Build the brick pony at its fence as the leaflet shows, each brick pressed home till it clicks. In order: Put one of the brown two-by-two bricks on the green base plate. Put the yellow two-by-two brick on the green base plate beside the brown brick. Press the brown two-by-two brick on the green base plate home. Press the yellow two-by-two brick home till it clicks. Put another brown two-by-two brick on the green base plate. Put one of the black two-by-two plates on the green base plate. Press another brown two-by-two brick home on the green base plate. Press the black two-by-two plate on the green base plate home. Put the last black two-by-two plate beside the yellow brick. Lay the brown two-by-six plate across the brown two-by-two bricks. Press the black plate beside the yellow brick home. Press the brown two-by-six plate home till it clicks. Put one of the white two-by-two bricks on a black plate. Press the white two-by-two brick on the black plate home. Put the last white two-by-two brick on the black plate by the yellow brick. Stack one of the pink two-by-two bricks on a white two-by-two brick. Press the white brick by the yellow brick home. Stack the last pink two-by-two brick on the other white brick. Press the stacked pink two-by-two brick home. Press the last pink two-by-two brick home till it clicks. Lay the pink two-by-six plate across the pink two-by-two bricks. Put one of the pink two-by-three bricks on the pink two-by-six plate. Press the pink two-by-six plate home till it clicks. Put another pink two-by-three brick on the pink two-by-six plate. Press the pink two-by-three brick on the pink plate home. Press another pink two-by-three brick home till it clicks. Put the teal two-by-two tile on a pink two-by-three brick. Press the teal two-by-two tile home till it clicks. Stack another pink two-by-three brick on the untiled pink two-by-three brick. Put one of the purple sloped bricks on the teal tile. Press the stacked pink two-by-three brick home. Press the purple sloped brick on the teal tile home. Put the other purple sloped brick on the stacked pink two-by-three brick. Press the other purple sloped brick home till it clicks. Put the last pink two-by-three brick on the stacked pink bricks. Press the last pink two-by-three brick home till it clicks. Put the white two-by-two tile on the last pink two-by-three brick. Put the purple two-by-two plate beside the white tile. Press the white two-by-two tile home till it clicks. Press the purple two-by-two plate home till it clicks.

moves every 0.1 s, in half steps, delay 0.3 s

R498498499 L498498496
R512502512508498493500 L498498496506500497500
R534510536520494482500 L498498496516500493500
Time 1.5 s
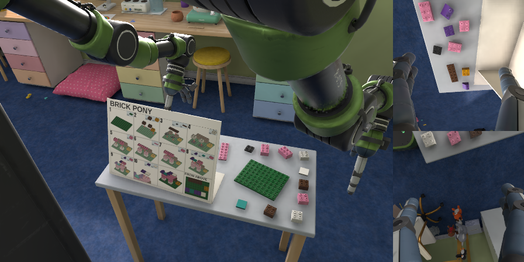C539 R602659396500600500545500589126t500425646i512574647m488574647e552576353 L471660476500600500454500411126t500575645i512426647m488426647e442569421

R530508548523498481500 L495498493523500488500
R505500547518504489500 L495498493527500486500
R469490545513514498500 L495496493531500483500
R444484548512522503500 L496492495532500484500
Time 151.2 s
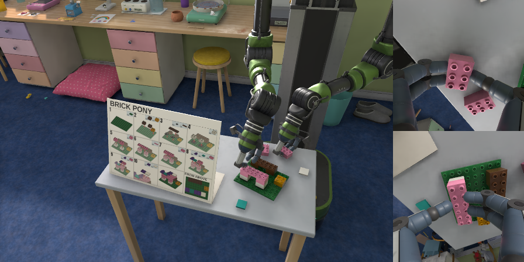C539 R531689434500600499570500571024t500479629i512518630m488523630e553637532 L574707463500600500424500435027t500522629i512479629m488477630e664638512

R415484566502554501500 L429454412501478498500
R414488568502554501500 L424456407501478498500
R414490568502556501500 L424458405500476500500
R414496568502556501500 L425460406500476500500
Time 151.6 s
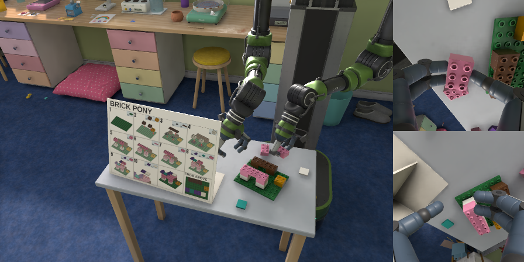C539 R517686444501600499589500546042t500470630i512529630m488529631e552638536 L566699454500600501429501429027t500522629i512479629m488477630e656638508

R415500566501556503500 L428462409500478500500
R415506566501554503500 L434468415500480500500
R415512566502554501500 L441478426500482500500
R415516566502554501500 L457498447500486500500
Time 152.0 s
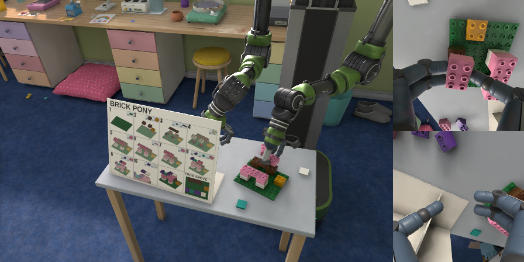C539 R502685455501600499599499515043t500470630i512529630m488529631e552638538 L553692438501600502440502420027t500522629i512479629m488477630e639635498

R415520566502554501500 L475514467
R416522564501554503500 L490518485
R419524564501552503500
R425528561502548501500
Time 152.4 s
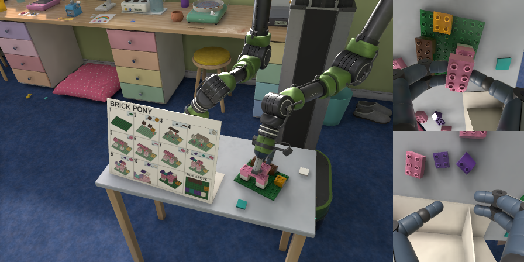C539 R487687466500600499599499483043t500470630i512529630m488529631e551638537 L544690426501600502448503415027t500522629i512479629m488477630e625629488

R435532552500542500500
R454540536500530500500
R475542520
R490530508
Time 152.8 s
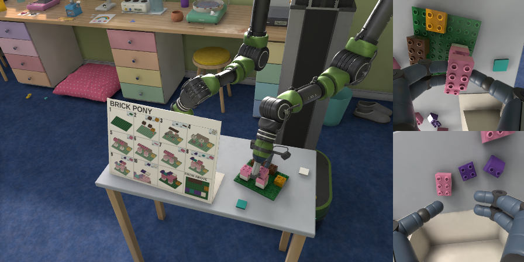C539 R473692477500600500589500455043t500470630i512529630m488529631e547637534 L543692425501600502449502414027t500522629i512479629m488477630e623627486

R500516504501502503500
hold
hold
R502498501500500500500 L502498501i500504499m500505498
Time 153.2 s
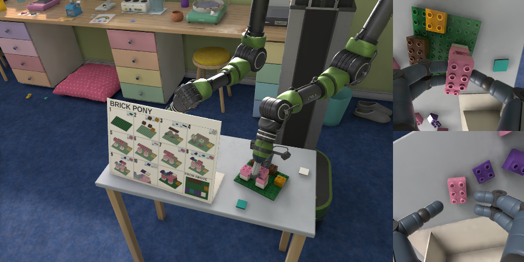C539 R469698480500600499584499446043t500470630i512529630m488529631e544637532 L543692425501600502449502414027t500522629i512479629m488477630e623627486

hold
R502498501
hold
L505496503
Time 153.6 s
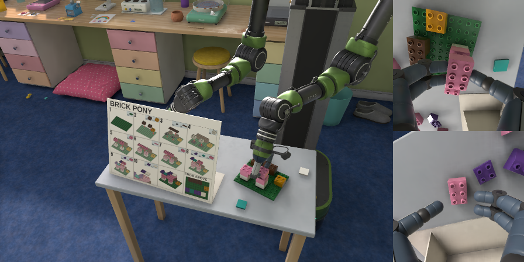C539 R469698480500600500584500446043t500470630i512529630m488529631e545637532 L543692425501600502449502414027t500522629i512479630m488477630e623627486

hold
hold
L503498502
hold
hold
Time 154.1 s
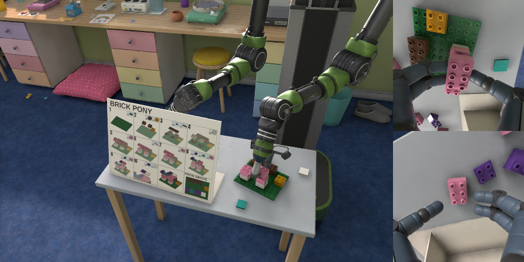C539 R469698480500600500584500446043t500470630i512529630m488529631e545637532 L543692425501600502449502414027t500522629i512479630m488477630e624628486

L502502501497500501500
L503506502496500500500
L502510504
L502510504
L502510501
L502510501
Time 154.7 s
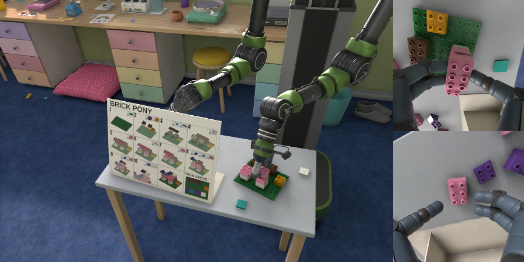C539 R469698480500600500584500446043t500470630i512529630m488529631e545637532 L543692425501600501449501414027t500522629i512479630m488477630e624628487

L502510501
L502512501
hold
hold
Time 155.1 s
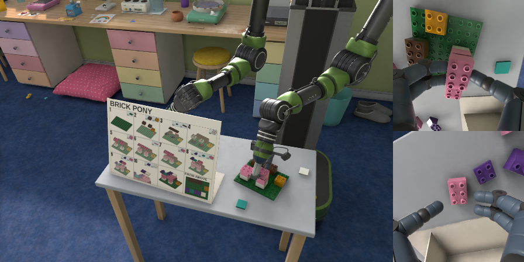C539 R469698480500600500584500446043t500470630i512529630m488529631e545637532 L543694425501600500448501414027t500522629i512479630m488477630e624628487

hold
R500508500 L503504502t500497499i500503499m500504499
R500520500500498500500 L503500502t500499500i500501500m500502500
R500530500 Lt500501500i500499500m500499500
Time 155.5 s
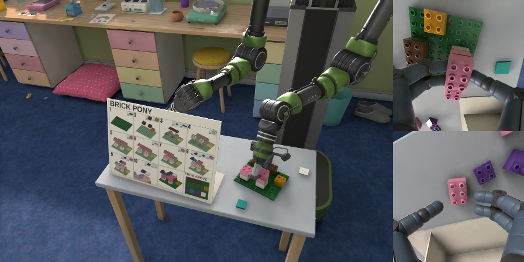C539 R469698480500600500584500446043t500470630i512529630m488529631e544637532 L543694425501600500448501414027t500522628i512479629m488477629e624628487

R502536501 L503496502t500502500i500498500m500498500
R501536503 L503484502t500503500i500497500m500497500
R502532501500500500500t500505500i500496500m500496500 L502470501t500500501i500500501m500500501
R502524501i500495500m500495500 L502464501500504500500t500497499i500502500m500502500
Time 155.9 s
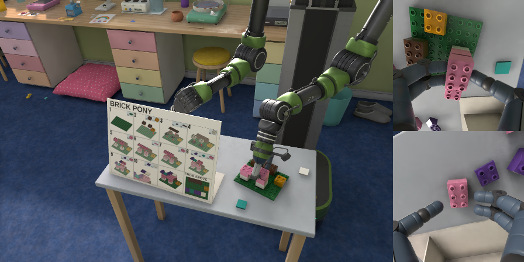C539 R468702480500600500585500447043t500470630i512529630m488529631e544637532 L543694425501600500448501414029t500523628i512478630m488476629e624628487

R502518501t500505500m500495500 L502468501499510502500t500494498i500505499m500504499
R502512501t500505500i500495500m500495500 L503478499501514503500t500498501i500502501m500502501
Rt500505500i500495500m500495500 L503488499501514503500t500497502i500504501m500504501
Rt500505500i500495500m500495500 Lt500497502i500504501m500504501
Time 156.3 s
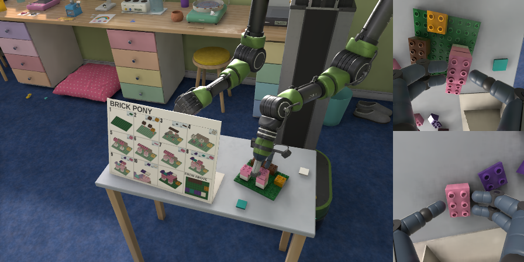C539 R468708480500600500585500447035t500474630i512526630m488526631e544637531 L543690425501600500448501415029t500523628i512478630m488476630e624628487

Rt500501499i500499500m500499500 Lt500496500i500505500m500505500
Rt500504498i500498499m500498499 L502498501500502500500t500495500i500505500m500505500
Rt500506496i500497498m500496498 Lt500495500i500505500m500505500
Rt500507496i500496498 L502500501t500495500i500505500m500505500
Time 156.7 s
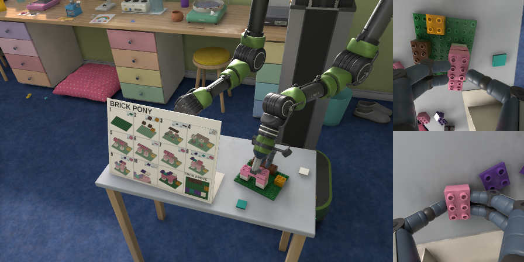C539 R468709480500600500585500447028t500477630i512522631m488522631e543637531 L543688425500600500442500419021t500519630i512482631m488480630e625629487

Rt500507497m500495498 Lt500495500i500505500m500505500
Ri500495499 Lt500495500i500505500m500505500
Lt500495500i500505500m500505500
L502502501t500495500i500505500m500505500
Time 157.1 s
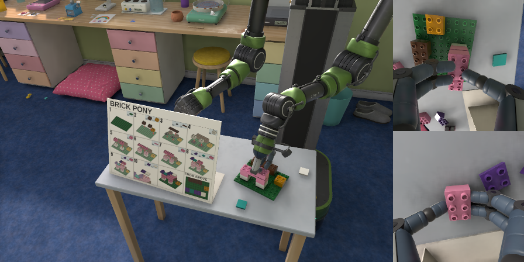C539 R468709480500600500585500447027t500478629i512523630m488522631e543637531 L543688425500600500441500419009t500513629i512488631m488486630e625629487

L502504501t500496500i500505500m500505500
L503510502i500503500m500505500
L503518502t500498499i500502499m500501499
L507526504t500496497i500503498m500502498
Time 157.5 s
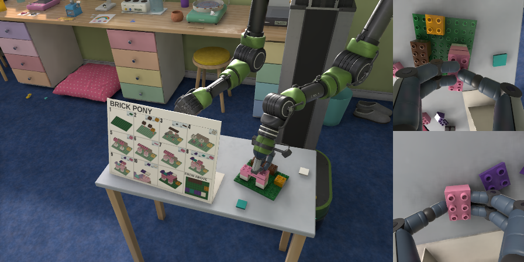C539 R468709480500600500585500447027t500478629i512522630m488522631e543637531 L543689425500600500441500419000t500507630i512494631m488492631e625629487

L509534508t500494497i500505497m500504498
L511538509
L512536507
L512536507
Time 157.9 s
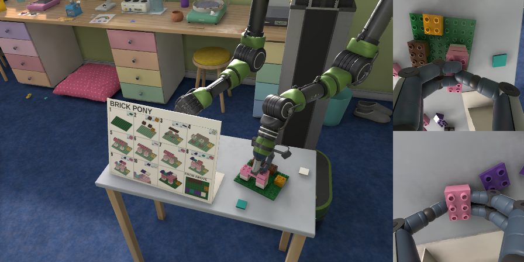C539 R468709480500600500585500447027t500478629i512522630m488522631e543637531 L543690425500600500441500419000t500503627i512496629m488495629e625628487

Lm500502501
L510536506t500497500
hold
hold
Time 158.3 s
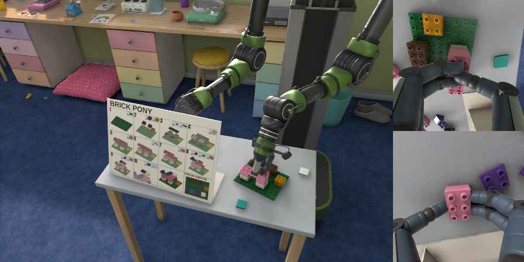C539 R469709480500600500585500447027t500478629i512522631m488522631e543637531 L543691425499600499441499419000t500502626i512498627m488496627e626629487

hold
hold
hold
R499500497
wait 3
R502480497500498500500 L507510504
R508460491500494500500t500505498i500495497 L502486501
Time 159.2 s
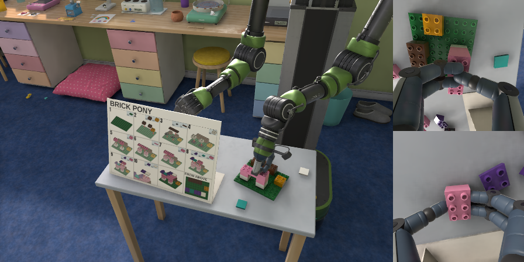C539 R468709480500600500585500447027t500478629i512522631m488522631e543637531 L543691425499600499441499419000t500502626i512498627m488496627e626629487

R526444478500482500500 L502474501
R548438465500470500500 L504468500501498498500t500497499i500502500m500501500
R566440458500458500500 L521466503500486500500t500504500i500496500m500495500
R575444451500452500500 L544474507502470501500t500517502i500485501m500485501
R577450448501450498500 L564478510502454504500t500523502i500480501m500477502
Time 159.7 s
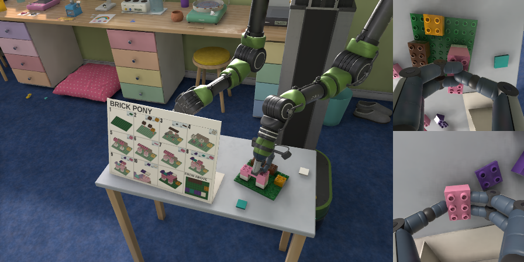C539 R469704479500600500587500450027t500478629i512522630m488522631e544637532 L543690425500600501441501419000t500503628i512497630m488495629e625629487

R576454445501450498500 L576480509502444504500t500522501i500478501m500480501
R577458443499450497500 L582480511502438504500t500514500
R579462444499450497500 L585480510503436502500
R579466444499448497500 L586480511502436504500
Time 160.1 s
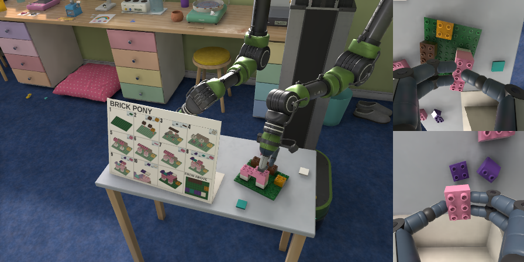C539 R481694471500600500596500474027t500478629i512522630m488522630e549638535 L549685426499600501453501412016t500517629i512485630m488483630e629630489

R579468444498448499500 L586482511502434504500
R580472442498448499500 L588486512502434504500
R582478443499448497500 L586488511502434504500
R581482441501446498500 L588492512502436504500
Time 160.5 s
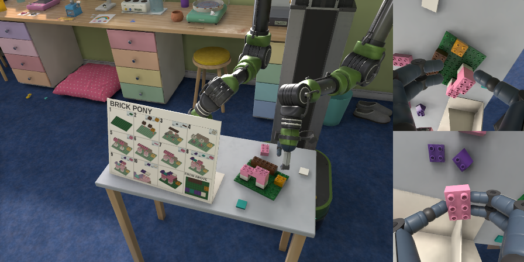C539 R494688461501600501600499503027t500478629i512522630m488522630e551638537 L562682427496600502487502401042t500530629i512471631m488471631e637634494

R581486441501446498500 L586494511501436503500
R581492441499446497500 L586498511501436503500
R580496442499448497500 L586502511501434503500
R580500442499448497500 L588508512500434504500
